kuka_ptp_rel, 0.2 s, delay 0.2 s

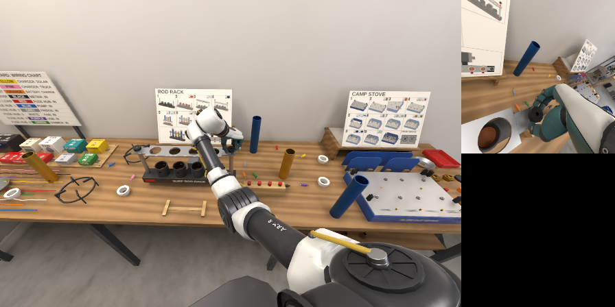R joints 47 -1 63 -37 -99 70, 593 -323 254, 0 1 -100, 19 -98 -1, 31, tips 15 24 124, 24 70 125, 6 70 126, -10 43 56, -22 42 51. Torso joints 454. Base. Head -28 42. Camera 67 -42 763, 66 -35 -67, -47 -88 0

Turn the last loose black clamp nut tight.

PTP_REL {A1 -3.16, A2 4.68, A3 7.40, A4 15.61, A5 3.28, A6 -19.33}
GRIP(34.9)
SET_middle({middle_x 0.0, middle_y 1.3, middle_z 0.1})
